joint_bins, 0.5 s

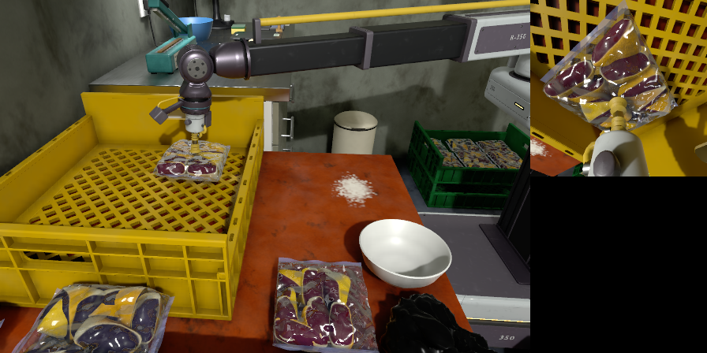R joints -21 89 234 236 0 -83 134, 953 355 90, 10 4 -99, 92 -38 7, 0. Torso joints 520. Camera 734 1070 462, 7 -86 -51, -100 -8 -1

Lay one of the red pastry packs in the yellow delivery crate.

128 122 134 134 127 125 129 0 128
